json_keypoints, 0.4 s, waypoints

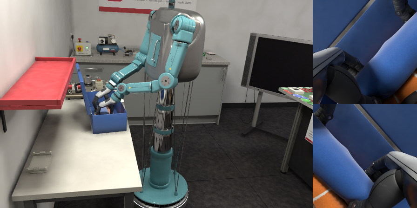R 432 -77 50, 6 0 -100, 99 13 6, 42, tips 16 16 124, 21 74 125, 4 73 125. L 432 89 50, 5 0 -100, -99 15 -5, 40, tips 16 -15 125, 22 -71 126, 4 -69 125. Base. Camera 650 1617 768, -31 -87 -37, -95 31 6
{"right": {"points": [425.7, -77.4, 169.3, 401.8, -81.3, 47.8, 463.0, -73.1, 51.2], "thumb": [15.9, 16.2, 124.3], "index": [20.9, 73.6, 125.5], "middle": [4.0, 72.6, 125.4]}, "left": {"points": [426.7, 89.2, 169.9, 402.8, 93.0, 48.6, 461.9, 84.2, 51.4], "thumb": [15.7, -15.0, 124.7], "index": [21.5, -70.9, 125.7], "middle": [4.0, -68.8, 125.4]}, "base": [0.0, 0.0, 0.000]}

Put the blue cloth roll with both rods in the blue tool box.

{"right": {"points": [426.7, -77.2, 162.5, 408.4, -80.3, 41.7, 455.3, -74.0, 43.6], "thumb": [16.9, 39.3, 119.4], "index": [20.1, 58.6, 122.5], "middle": [4.7, 64.9, 123.2]}, "left": {"points": [427.2, 89.2, 162.8, 409.0, 91.9, 42.2, 453.2, 85.3, 43.7], "thumb": [16.2, -34.5, 121.7], "index": [20.7, -58.3, 122.8], "middle": [4.1, -62.0, 123.4]}}
